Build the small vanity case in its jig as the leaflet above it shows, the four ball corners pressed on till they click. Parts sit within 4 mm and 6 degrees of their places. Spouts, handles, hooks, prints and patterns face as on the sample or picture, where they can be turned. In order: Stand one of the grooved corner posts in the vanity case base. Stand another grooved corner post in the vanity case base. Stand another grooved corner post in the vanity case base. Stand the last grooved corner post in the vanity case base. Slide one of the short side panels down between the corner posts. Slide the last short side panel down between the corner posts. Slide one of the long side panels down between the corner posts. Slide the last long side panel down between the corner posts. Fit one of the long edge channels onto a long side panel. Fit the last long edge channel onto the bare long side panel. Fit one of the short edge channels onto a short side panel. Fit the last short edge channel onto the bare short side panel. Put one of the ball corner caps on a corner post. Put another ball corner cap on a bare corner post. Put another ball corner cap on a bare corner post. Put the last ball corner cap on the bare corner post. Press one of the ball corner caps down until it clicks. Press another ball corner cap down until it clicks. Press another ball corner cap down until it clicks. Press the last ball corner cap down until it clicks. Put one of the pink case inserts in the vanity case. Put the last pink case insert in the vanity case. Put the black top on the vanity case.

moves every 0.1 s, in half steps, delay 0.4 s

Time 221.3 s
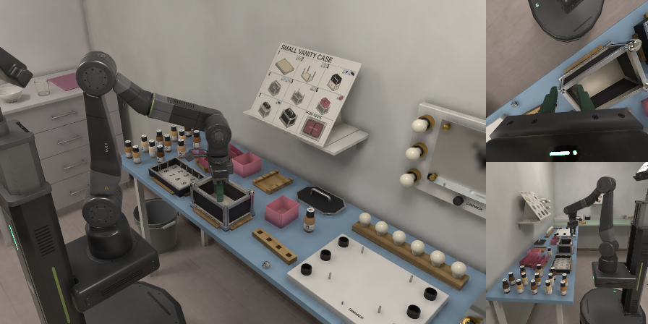C530 R483694531499600501479499598038e400592534

R571500413
R569504414
R567516418
R564534423
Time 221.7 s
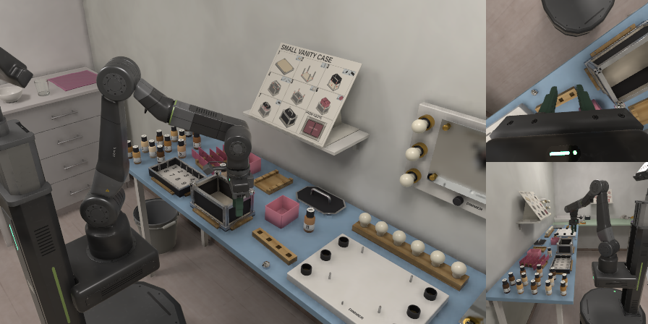C530 R499694512499600501479499598038e416595531

R544558443
R526576467
R509568487
R502548497
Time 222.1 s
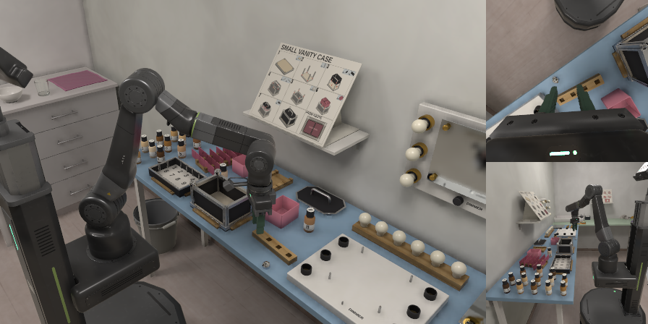C530 R514696494499600501479499598038e432601525

R499522502500500497500
R499508502
hold
hold
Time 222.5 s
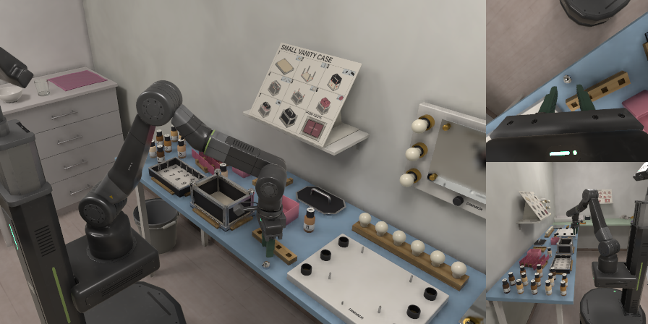C530 R519710487499600500478499598038e444608520

hold
hold
R496496502
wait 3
R497516500
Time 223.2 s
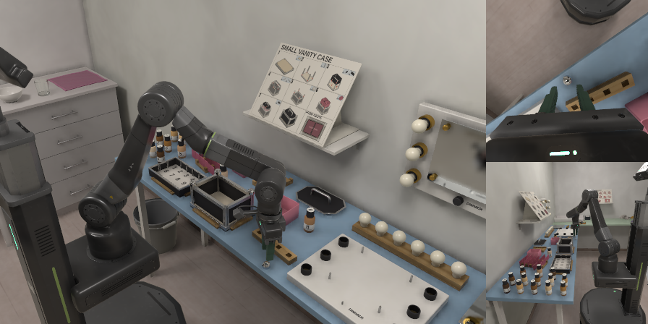C530 R519713488500600500478500598038e445608520

R496532499
R497542498500498500500
R497542500
R497540500
R499530502
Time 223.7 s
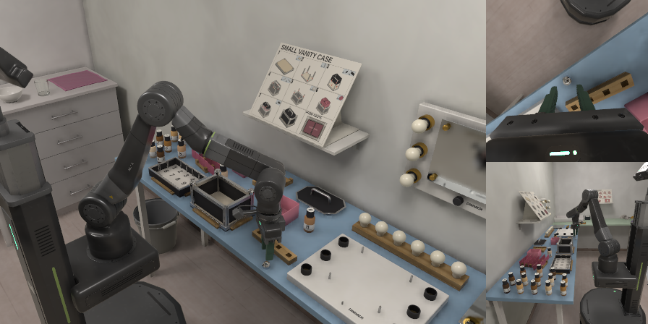C530 R519713488500600500478500598038e445608520

R497516500
hold
hold
hold
